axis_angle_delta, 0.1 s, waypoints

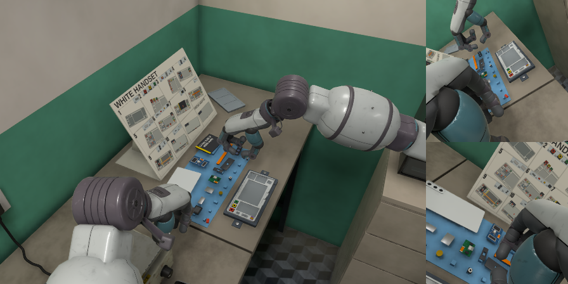R 643 -533 101, 0 0 -100, 100 2 0, 4, tips 24 41 133, 27 76 136, 9 54 93. L 641 -190 153, 0 0 -100, -2 100 0, 30, tips 21 -33 153, 30 -83 155, 6 -83 154. Base. Camera 368 145 786, 35 -66 -66, -88 -47 0

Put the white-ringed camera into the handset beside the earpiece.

right position: 0.7 0.4 0.1; rotation: -0.55 -0.66 0.51 0.1; gripper: 0.1; thumb: 0.0 0.1 0.0; index: 0.0 -0.2 0.0; middle: -0.1 0.0 0.0
left position: 0.0 0.1 0.1; thumb: 0.0 0.0 0.0; index: 0.0 0.0 0.0; middle: 0.0 0.0 0.0
base: 0.0 0.0 0.0
